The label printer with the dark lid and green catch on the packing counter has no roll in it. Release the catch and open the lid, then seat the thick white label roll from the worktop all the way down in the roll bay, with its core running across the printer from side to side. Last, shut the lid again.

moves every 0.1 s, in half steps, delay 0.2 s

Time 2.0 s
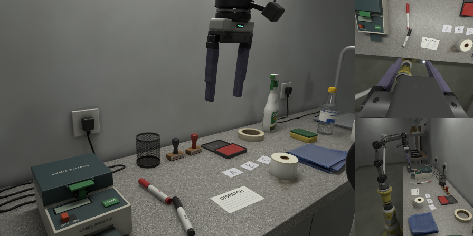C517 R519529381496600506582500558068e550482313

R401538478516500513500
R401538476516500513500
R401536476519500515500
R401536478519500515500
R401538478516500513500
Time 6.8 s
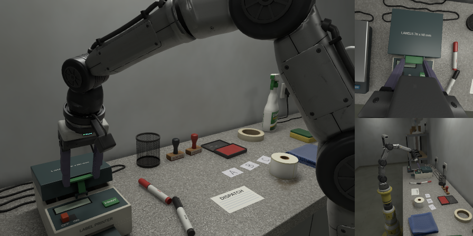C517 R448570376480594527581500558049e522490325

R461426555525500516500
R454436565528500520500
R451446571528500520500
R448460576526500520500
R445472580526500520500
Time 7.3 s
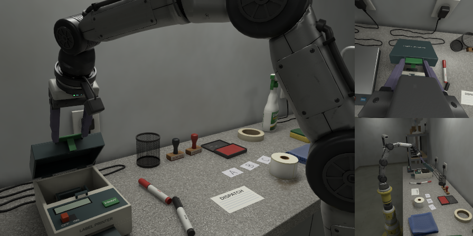C517 R439550390469584544581500558050e521490326

R443486583527500518500
R445498580525500518500
R453508571523500516500
R461514559518500513500
R472514541512500508500
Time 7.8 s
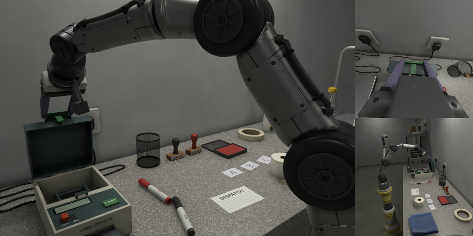C517 R424545410456566561581500558050e514495332

R484512527507500505500
R492508514505500503500
hold
hold
hold
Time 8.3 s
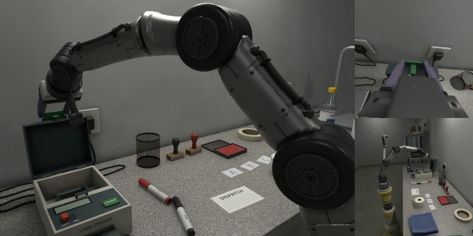C517 R419547418452558566581500558049e509499336

R500502502500502500519
hold
hold
hold
hold
hold
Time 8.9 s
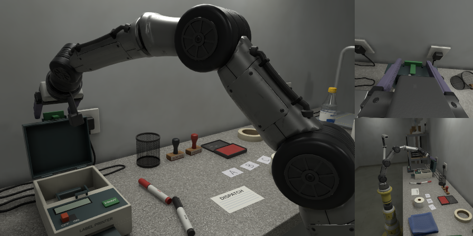C517 R419547418453558567582500558068e509499337

R514488485502500500512
R531476470500502500500
R558470462500508500500
R583474464498516500500
R600488479498520500500
R607508496498520498500
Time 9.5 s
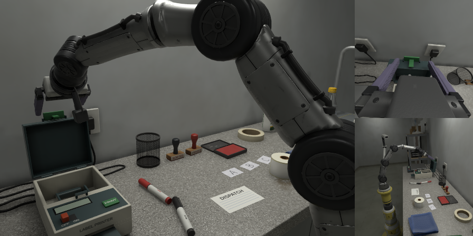C517 R426543413454557568583500556080e515495331

R609520508498518498500
R607522510498518498500
R608524512498520498500
R608524512498520500500
R608524512498520500500e541488481
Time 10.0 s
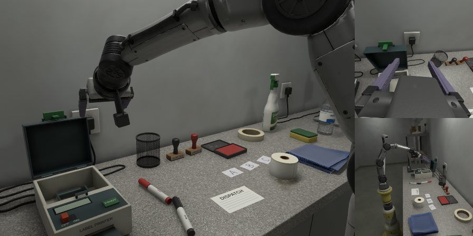C517 R452544411466558574591501542080e532488323

R608522512498520498500
R608522512498520498500
R608524512498520498500
R608524512498520498500
R608522512498520500500
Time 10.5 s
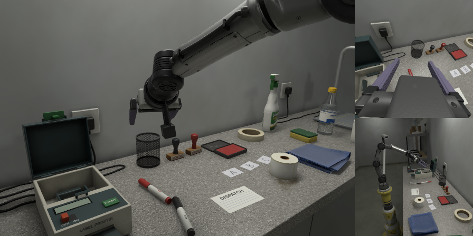C517 R482550414480560578597501524080e544486317

R607522510498520500500
R607524510498520498500
R606524513498520498500
R606522513500520498500
R607522510500520498500
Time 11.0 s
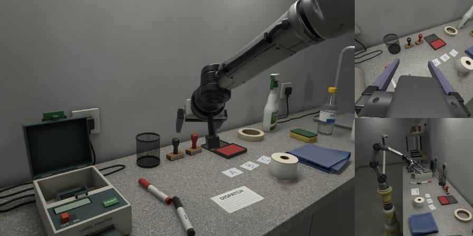C517 R514557417496561579600502504080e550487311

R609522510498520500500
R608522512498520500500
R608524512498520498500
R608522512498520498500
R606522513500520498500
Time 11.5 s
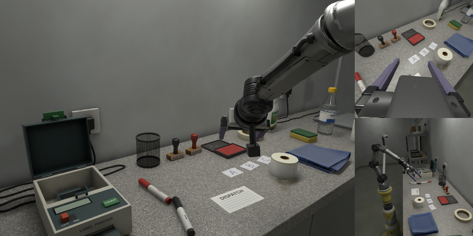C517 R544564420510563577599501486080e552488310

R600534518500520498500
R593544525498520500500
R576556532498518500500
R555564537498516498500e508544561
R532554531500514498500e505538552
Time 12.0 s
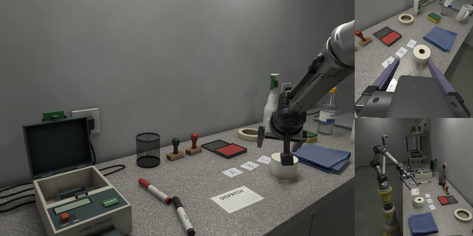C517 R572573425524564573595501468080e553493318

R514536520500510500500
R502516510
R499506504
hold
R500500500
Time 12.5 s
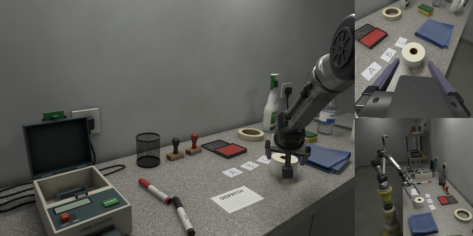C517 R581584432532565570591500458080e555501329

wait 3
R507514515
R511530531
R515536538
R517534538
R513526530
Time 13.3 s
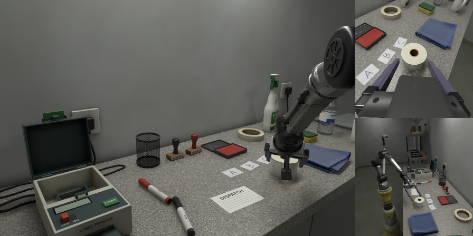C517 R582589436532565569591500458080e555504333

R510518521
R507514515
R506512513
R503508508
hold
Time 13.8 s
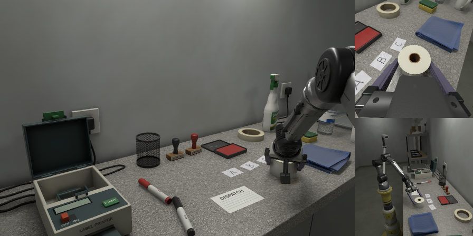C517 R585595443532565570591500458080e557511341

hold
hold
R500500500500500500460
R500500500500500500460
R500500500500500500460
hold
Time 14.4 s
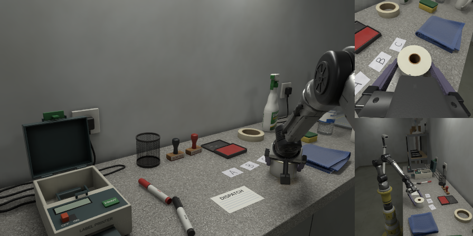C517 R586596444532564570591500458080e557512342

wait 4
R496478499
R489458498
R483444497496502503500
R481444493491504508500
R479442493488504510500e496432503
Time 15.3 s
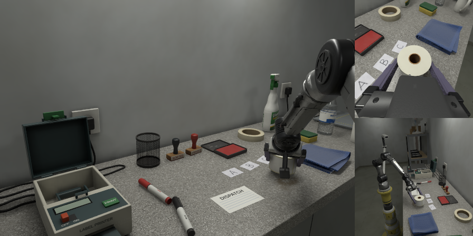C517 R585591443532565570591500458079e557508341

R470444491488504510500
R457446487486504511500
R450450482484506513500
R431458477482506515500
R412468470481506517500
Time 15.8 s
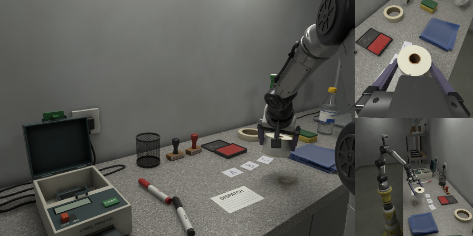C517 R575576440528576559589503454079e555491341

R401478466479508520500
R397484467477508520500
R397488465477508520500
R397488465479508520500
R399488466479508520500
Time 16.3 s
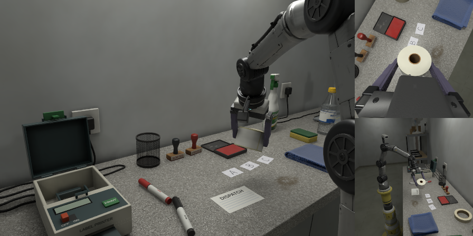C517 R550569431517590540584508447079e549488338

R399486466477508520500
R397486465477508520500
R397488465477508520500
R397488465477508520500
R397486465477510520500
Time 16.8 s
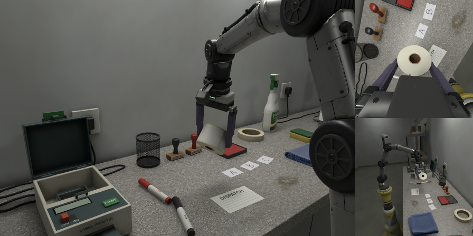C517 R522566421501598519579511439079e543489341

R397488465477510520500
R397488465477508520500
R397488465477508520500
R399488464477508520500
R399488464477508518500
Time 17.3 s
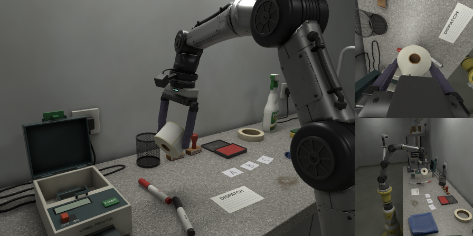C517 R493563411483599497572510431079e535492347

R397488465477508518500
R397488465475508520500
R399488464475510520500
R399498466477510520500
R399512466477508520500
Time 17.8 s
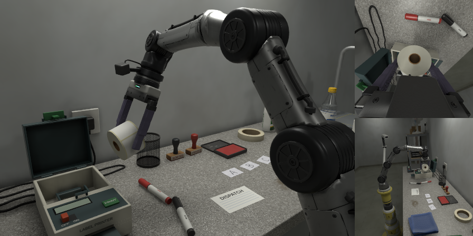C517 R465560401465591477564506424079e526498353

R408528469479508520500
R418538471481508517500
R442536479486504513500
R466530490
R483514495
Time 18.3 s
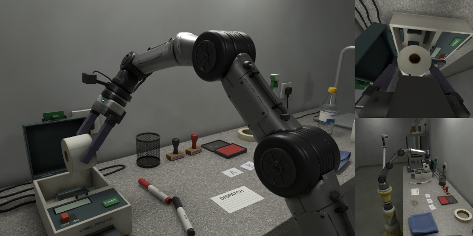C517 R440566392449578463558500419079e516506357

hold
hold
R502500502
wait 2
R502518502
R502538502
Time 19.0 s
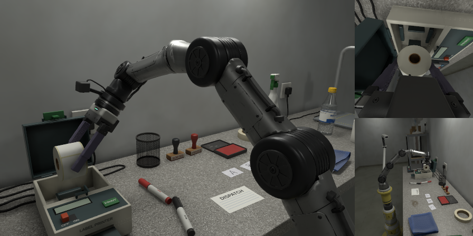C517 R436570391448577463558500419079e513508358

R502556500
R500564500
R500560500
R502550500
R500534500
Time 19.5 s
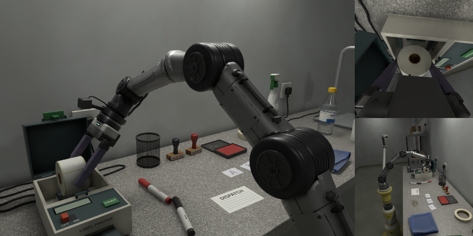C517 R437581392448577463558500419079e512511360

R500522500
hold
R502502500
hold
hold
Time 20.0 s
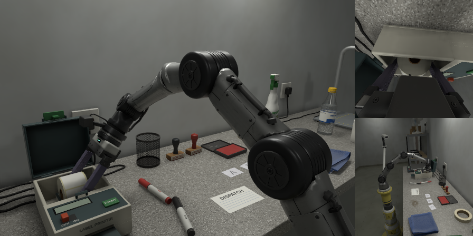C517 R437589392447577463558500419079e511513362

R500502500500500500510
hold
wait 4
R500486500
R500468500
R500446500502498500500
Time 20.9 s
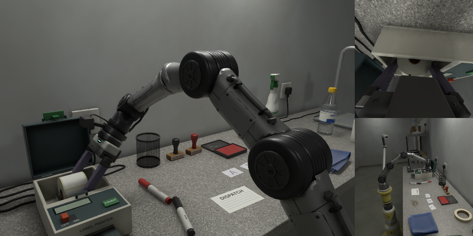C517 R437590392447577463558500419080e511513362

R500434500508494499500
R500442500518488497500
R500460502526484496500
R500468500530482495500
R500466500530480495500
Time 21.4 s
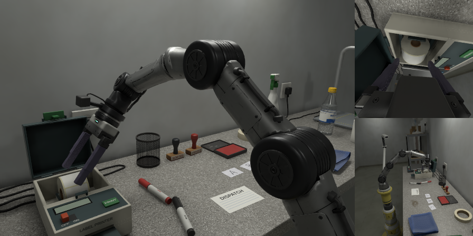C517 R437576392450580466562505422080e512508358

R500468500530480495500
R500470500530480495500
R500468502530480495500
R500468502530480495500
R500466502530480495500
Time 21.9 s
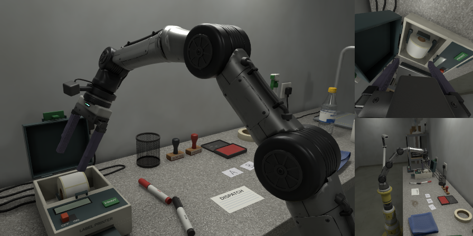C517 R437567392459589481576522438080e512503351

R500468500530480495500
R500468500530482495500
R500468502530482495500
R500468500530480495500
R500468500530480495500
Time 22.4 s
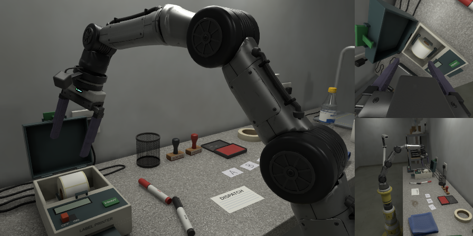C517 R437558392465594501586532461080e513498343

R498468502530480497500
R498468502530480495500
R497468505532480495500
R495470509530480495500
R494472511530482495500
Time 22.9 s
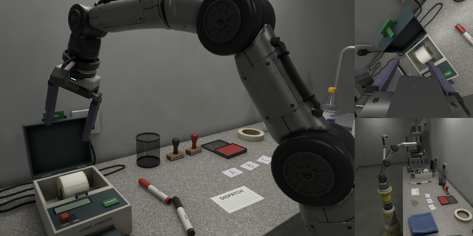C517 R437550393468592521593535489080e515494336

R491474516530482495500
R485478519530480495500
R484482523530480495500
R484488523530480497500
R482492525530480497500
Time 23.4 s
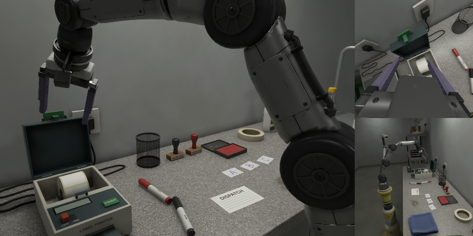C517 R434542396466585541594530516080e517492331

R482496527530482495500
R482498527532482495500
R480500528532480495500
R480500528530480495500
R482500525528482495500
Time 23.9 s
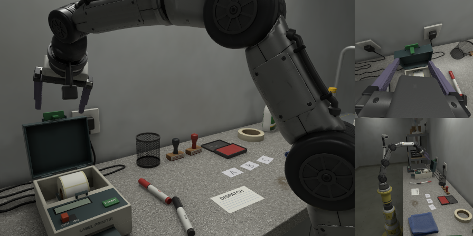C517 R430540403461572557590517540080e516492330

R484500523526484498500
R487500516520488499500
R491500510512492498500
R497500505506496499500
hold
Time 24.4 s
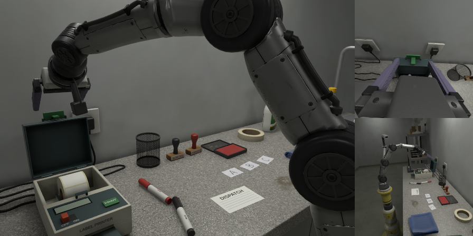C517 R425540410453559566583502556080e516493330

R500500500
hold
hold
R492510512500500500488
R482520523
R478526528
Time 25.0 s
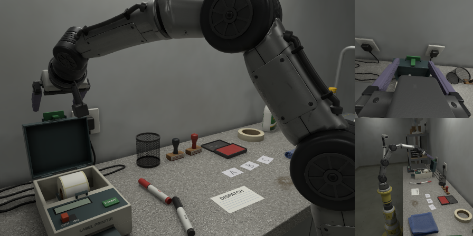C517 R424540410452557567581500558080e516493331

R480522528
R484520523
R489514516
R493506509
R498500502
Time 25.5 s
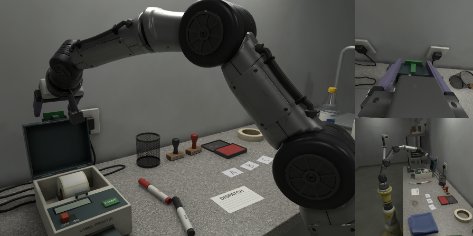C517 R419546417453557567582500558068e509498336

hold
hold
R500500500500500500460
R500500500500500500460
R500500500500500500460
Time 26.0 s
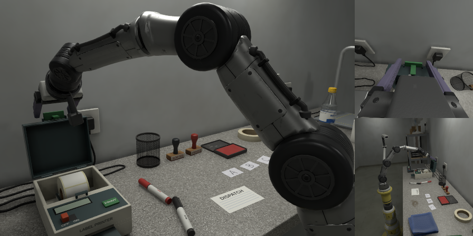C517 R419547418452557567582500558068e509499337

R500500500500500500490
R500500500500500500490
R500500500500500500490
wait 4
R511494484495500495500
R526488463488500492500
R541488442484500489500
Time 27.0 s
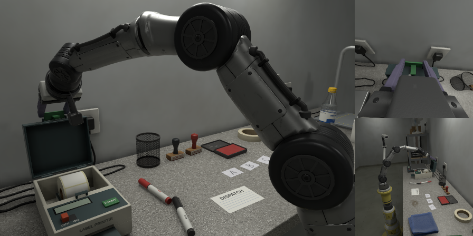C517 R419547418453558567581500558049e509499337

R551494429479500485500
R556504422477500484500
R556516422477500484500
R554530424477500484500
R552542426477500484500
